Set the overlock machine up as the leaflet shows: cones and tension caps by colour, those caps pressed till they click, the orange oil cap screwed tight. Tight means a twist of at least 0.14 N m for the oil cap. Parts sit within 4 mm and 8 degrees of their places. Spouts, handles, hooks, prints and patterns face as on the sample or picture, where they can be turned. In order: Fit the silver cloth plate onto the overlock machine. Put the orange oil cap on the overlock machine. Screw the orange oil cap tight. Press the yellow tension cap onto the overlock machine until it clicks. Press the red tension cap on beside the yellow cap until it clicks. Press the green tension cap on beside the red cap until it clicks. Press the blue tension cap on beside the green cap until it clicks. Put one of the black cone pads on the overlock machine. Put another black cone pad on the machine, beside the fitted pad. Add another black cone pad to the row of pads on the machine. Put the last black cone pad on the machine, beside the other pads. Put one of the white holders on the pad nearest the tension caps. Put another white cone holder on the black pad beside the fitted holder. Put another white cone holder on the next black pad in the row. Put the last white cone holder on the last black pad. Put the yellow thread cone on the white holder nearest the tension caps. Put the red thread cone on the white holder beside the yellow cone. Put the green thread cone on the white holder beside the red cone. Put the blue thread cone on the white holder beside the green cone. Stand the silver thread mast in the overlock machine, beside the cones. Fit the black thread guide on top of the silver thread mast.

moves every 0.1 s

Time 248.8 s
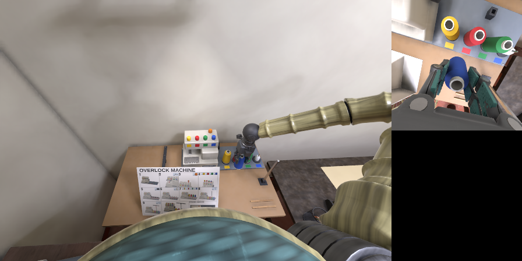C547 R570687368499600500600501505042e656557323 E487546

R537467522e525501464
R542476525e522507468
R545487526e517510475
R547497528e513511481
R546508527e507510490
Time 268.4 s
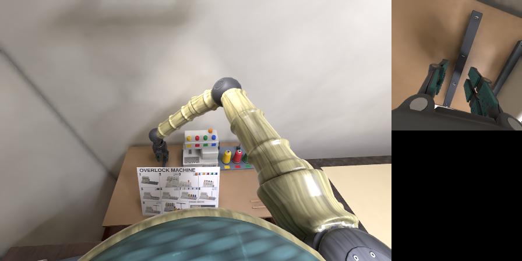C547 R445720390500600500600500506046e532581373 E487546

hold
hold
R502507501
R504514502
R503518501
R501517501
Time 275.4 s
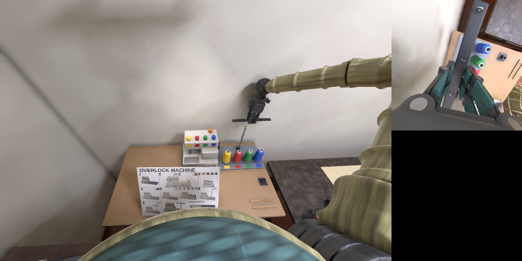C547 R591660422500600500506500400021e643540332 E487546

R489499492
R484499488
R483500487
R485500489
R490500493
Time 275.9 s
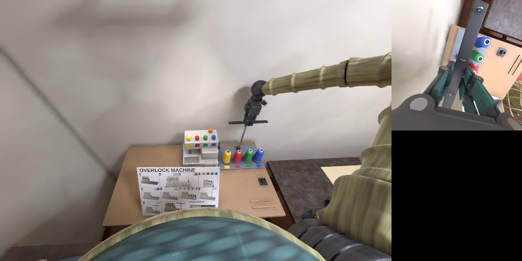C547 R584660417500600500506500400021e642538333 E487546

R495502496
R498505499
R499506500
R499507500
R500508499
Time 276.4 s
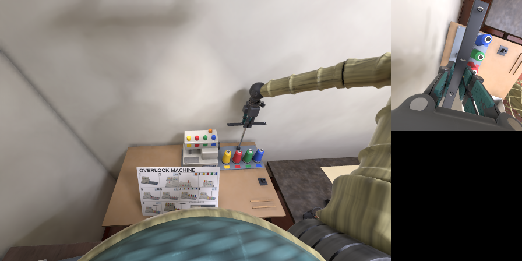C547 R583663416500600500506500400021e641539334 E487546

R500509499
R500509499
R500510499
hold
R500506500
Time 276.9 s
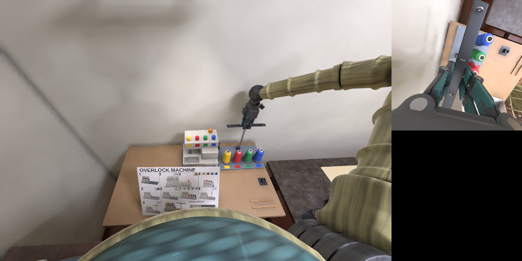C547 R583666416500600500506500400021e641540335 E487546

hold
hold
R500509499
R500513499
R500516498
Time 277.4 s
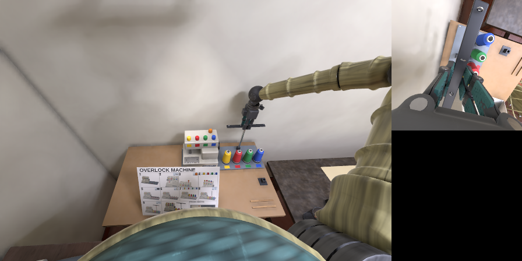C547 R583668416500600500506500400021e640541336 E487546

R500516498
R501517498
R502519499
hold
hold
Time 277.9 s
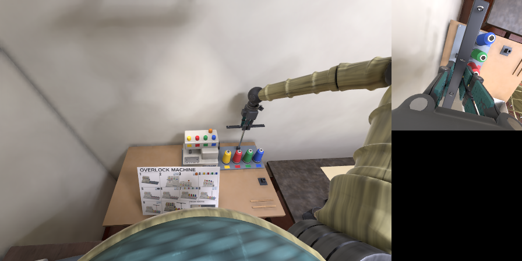C547 R582669417500600501506501400022e640542337 E487546

hold
R502510499
R502503499
R502501499
R501499499499500500524
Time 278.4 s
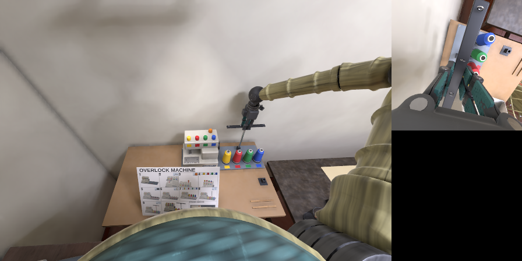C547 R582668415500600500506500400021e640541335 E487546

hold
hold
hold
R500498499500500499524
R500489499
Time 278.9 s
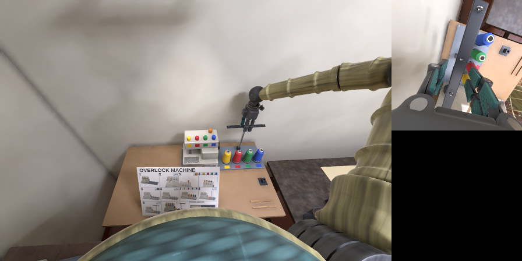C547 R583668415500600500506500400057e640541335 E487546

R499478499
R499467495
R499462489e511484481
R500467476e516485475
R501474464e522490469
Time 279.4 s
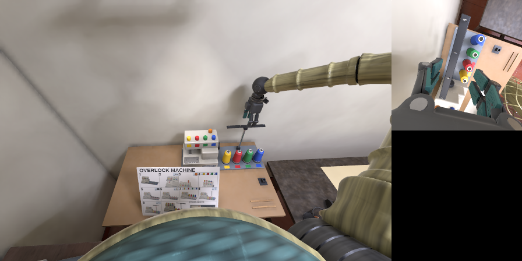C547 R583652410500600500506500400070e646534326 E487546

R502480458e525496467
R502484460e523499469
R501489469e518501476
R500492478499500500500e512501483
R500496488
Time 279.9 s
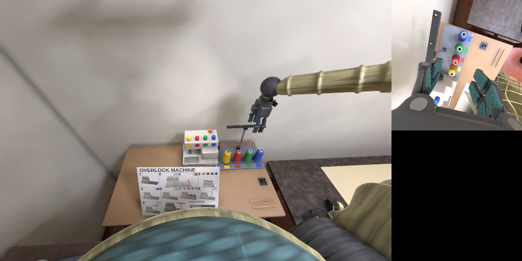C547 R584644392500600501506501400070e657534311 E487546

R499498495
R499499498
R500500499
R499500500
hold
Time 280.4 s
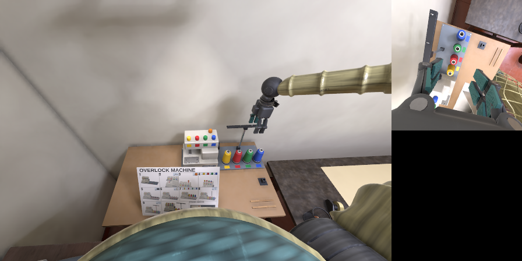C547 R584643390500600500506500400070e658534310 E487546

hold
hold
hold
hold
hold
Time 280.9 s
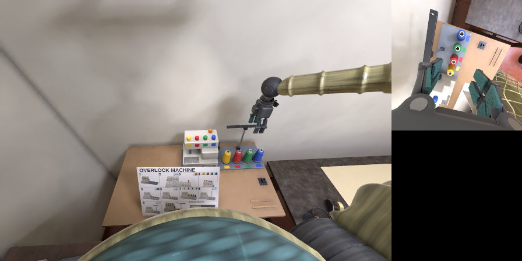C547 R584643390500600500506500400070e657534310 E487546

hold
hold
hold
hold
hold
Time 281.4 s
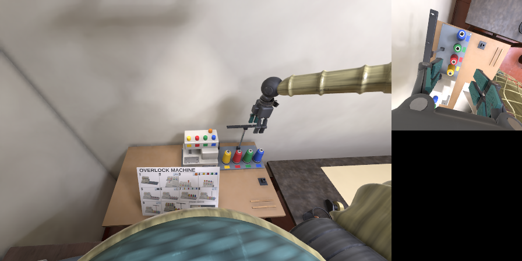C547 R584643390500600500506500400070e657534310 E487546

done
